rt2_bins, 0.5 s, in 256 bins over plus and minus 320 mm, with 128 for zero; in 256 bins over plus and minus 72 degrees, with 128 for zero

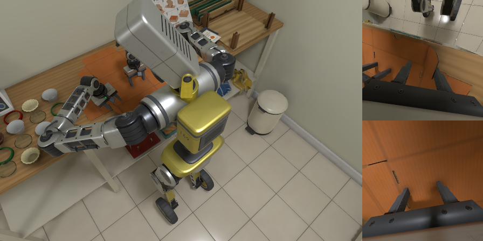R 488 -58 15, 1 0 -100, 4 100 0, 69. L 394 140 66, -1 -34 -94, 3 94 -34, 55. Base. Camera -356 372 1007, 40 -37 -84, -66 -75 2

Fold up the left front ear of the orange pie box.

0 128 128 128 128 128 128 93 127 104 126 125 128 128 128 128 128 128
